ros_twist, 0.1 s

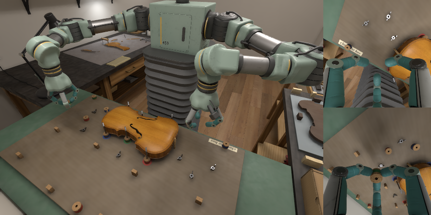R 560 -287 969, 0 -1 -100, -51 86 -1, 20, tips 0 -20 131, 14 8 131, -16 8 132. L 411 262 984, 0 0 -100, 90 -43 0, 40, tips 0 28 132, 24 -14 133, -24 -14 133. Base. Camera 845 346 1392, -68 -38 -62, -49 87 0

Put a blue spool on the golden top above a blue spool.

right_twist: {linear: {x: -0.049, y: 0.279, z: 0.000}, angular: {x: -0.01, y: -0.01, z: 1.01}}
right_gripper: {position: 0.005}
right_thumb: {thumb_x: 0.000, thumb_y: 0.000, thumb_z: 0.000}
right_index: {index_x: 0.000, index_y: 0.000, index_z: 0.000}
right_middle: {middle_x: 0.000, middle_y: 0.000, middle_z: 0.000}
left_twist: {linear: {x: -0.086, y: 0.137, z: -0.012}, angular: {x: -0.01, y: 0.00, z: 0.12}}
left_gripper: {position: 0.040}
left_thumb: {thumb_x: 0.000, thumb_y: 0.000, thumb_z: 0.000}
left_index: {index_x: 0.000, index_y: 0.000, index_z: 0.000}
left_middle: {middle_x: 0.000, middle_y: 0.000, middle_z: 0.000}
cmd_vel: {linear: {x: 0.000, y: 0.000}, angular: {z: 0.00}}
